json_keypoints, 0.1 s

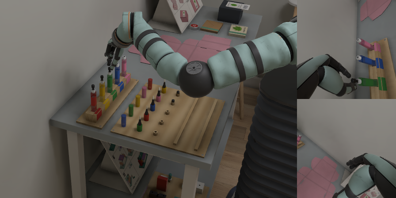R 419 -157 423, 0 0 -100, 100 0 0, 81, tips 13 -10 103, 18 89 104, 3 90 105. L 625 279 137, 15 21 -97, -82 58 0, 7, tips 12 -25 105, 13 -53 106, 5 -37 58. Base. Camera -19 1213 765, 39 -73 -56, -87 -50 5
{"right": {"points": [419.4, -156.8, 543.2, 369.0, -156.8, 423.2, 469.6, -156.7, 423.1], "thumb": [12.6, -10.3, 103.3], "index": [17.8, 89.0, 104.3], "middle": [3.4, 89.6, 105.3]}, "left": {"points": [607.2, 253.6, 252.7, 613.9, 287.0, 136.9, 636.3, 271.1, 136.8], "thumb": [12.3, -24.8, 104.5], "index": [13.1, -53.0, 105.8], "middle": [5.2, -36.7, 58.2]}, "base": [0.0, 0.0, 0.000]}

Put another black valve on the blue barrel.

{"right": {"points": [419.2, -156.9, 543.2, 369.0, -156.9, 423.2, 469.6, -156.8, 423.3]}, "left": {"points": [579.9, 241.6, 261.0, 583.9, 277.0, 145.1, 611.7, 256.8, 145.0], "thumb": [12.4, -20.4, 104.5], "index": [12.3, -58.3, 105.7], "middle": [5.2, -35.6, 61.2]}, "base": [-0.1, -0.1, 0.000]}
